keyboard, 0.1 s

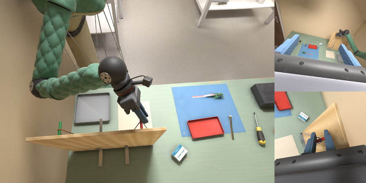R 30 563 204, 50 73 -46, -5 -51 -86, 22. L 378 121 1097, 6 21 -98, -100 -4 -7, 110. Camera 996, 1 88 48, 100 -1 0

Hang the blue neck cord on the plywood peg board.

R> a6 r9 w10
